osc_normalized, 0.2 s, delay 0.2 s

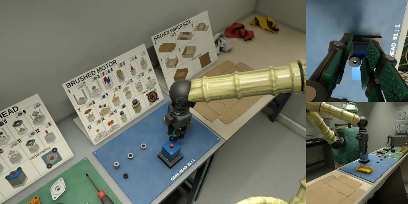R 563 -158 118, 1 1 -100, -100 -5 -1, 24. Camera 113 147 890, 61 -28 -74, -40 -92 1

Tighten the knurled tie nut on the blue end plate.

[0.034, 0.033, 0.001, 0.002, 0.000, 0.667, 0.57]
